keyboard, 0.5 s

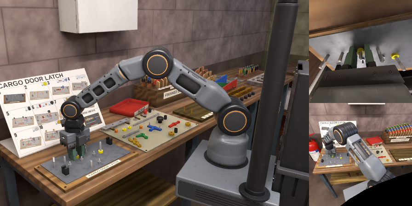R -276 538 935, 0 100 0, 65 0 76, 23. Base. Camera 562, 1 33 94, 100 -3 0

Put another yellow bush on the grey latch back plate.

> d1 r28 w2
